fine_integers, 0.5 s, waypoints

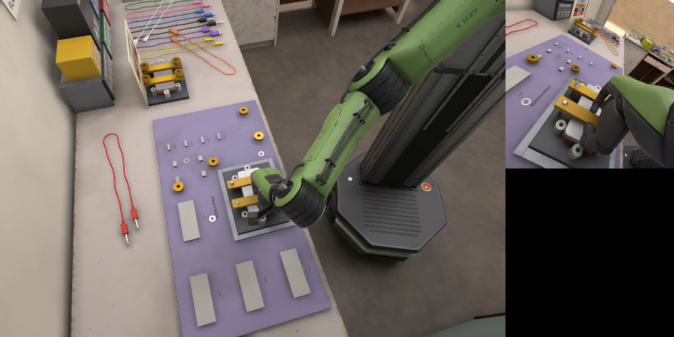R 391 -602 49, 4 -13 -99, -93 -38 2, 9, tips 17 30 107, 18 63 108, 7 45 62, -10 43 56. Base. Camera 703 -580 728, -51 -6 -86, -12 99 1
39060,-60178,4875,25282,-17013,1626,872,1709,2990,10658,1768,6262,10828,663,4463,6235,-998,4336,5574,0,0,0

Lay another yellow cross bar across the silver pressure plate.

39109,-60235,4224,25324,-17062,1714,1136,1733,2729,10665,1780,6466,10822,663,4466,6226,-997,4344,5576,0,0,4
